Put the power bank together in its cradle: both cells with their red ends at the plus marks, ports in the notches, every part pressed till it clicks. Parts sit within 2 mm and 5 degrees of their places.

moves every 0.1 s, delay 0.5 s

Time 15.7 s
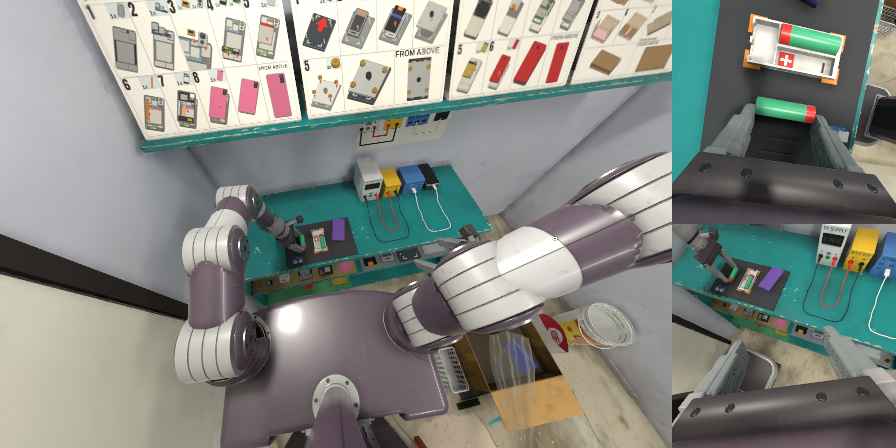C559 R567653316457573554576497565094e574544278 L457725361538592509521500402070e438609328

L512494500521550504500
L512494499521551504500
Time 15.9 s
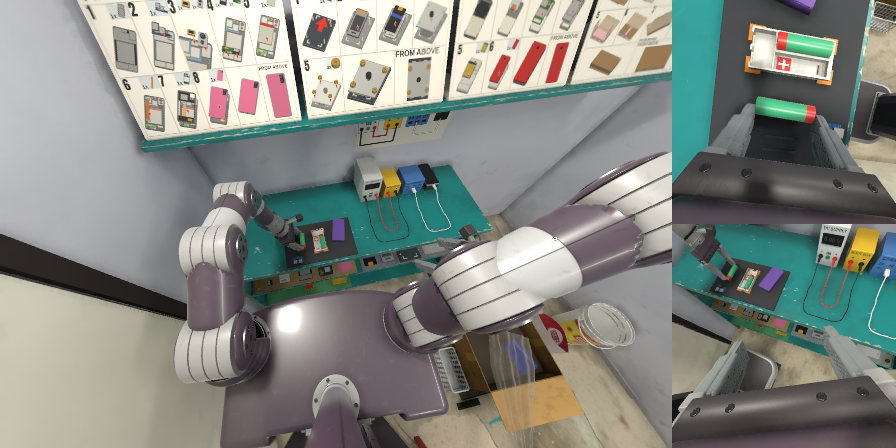C559 R567653316457573554576497565094e574544278 L457721361539592509513504401070e438605328

L512495499521551504500
L512497500521551504500
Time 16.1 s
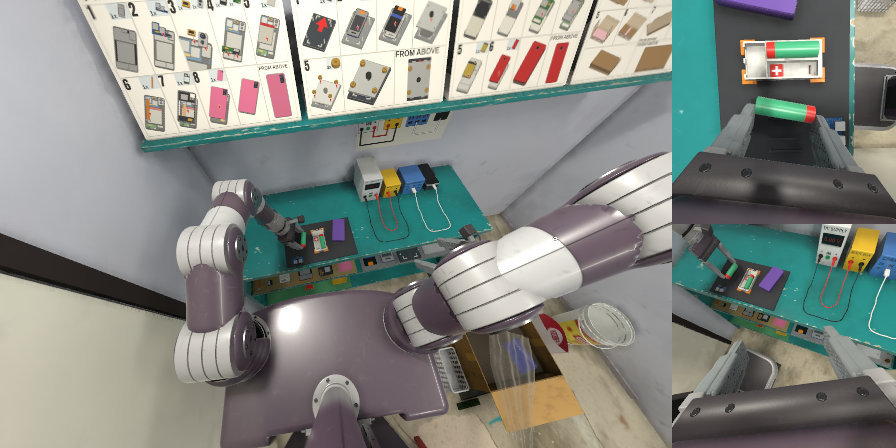C559 R567653316457573554576497565094e574544278 L459719361538592508488514402070e440604327

L513498500522551504500
L513498500522552504500
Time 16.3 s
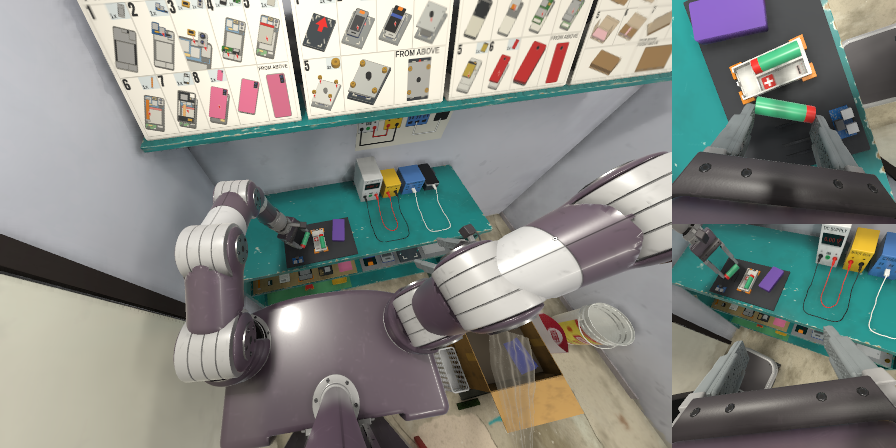C559 R567653316457573554576497565094e574544278 L462718362538592508454527416070e442603325

L512498499522551504500
L512499499522551504500
